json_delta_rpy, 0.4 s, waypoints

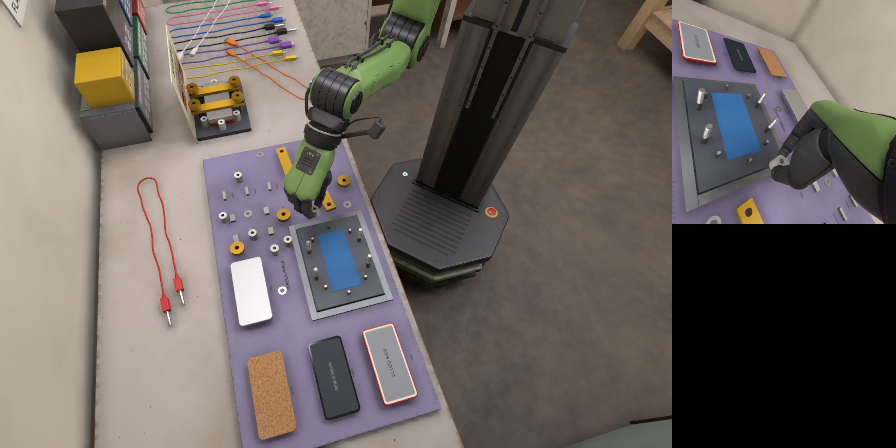R 608 -166 71, 0 0 -100, 100 -3 0, 4, tips 15 32 124, 16 58 125, 6 44 66, -10 42 59. Base. Camera 953 80 728, -44 -25 -86, -50 87 1

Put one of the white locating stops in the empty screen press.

{"arm": {"position": {"x": -0.5, "y": 32.0, "z": -10.9}, "rotation": {"roll": 0.0, "pitch": 0.0, "yaw": 4.9}, "grip": 0.00, "thumb": {"thumb_x": 1.7, "thumb_y": 6.9, "thumb_z": -1.9}, "index": {"index_x": 1.3, "index_y": -6.5, "index_z": -1.9}, "middle": {"middle_x": -0.1, "middle_y": 0.0, "middle_z": -0.2}, "ring": {"ring_x": 0.0, "ring_y": -0.5, "ring_z": 0.2}}}
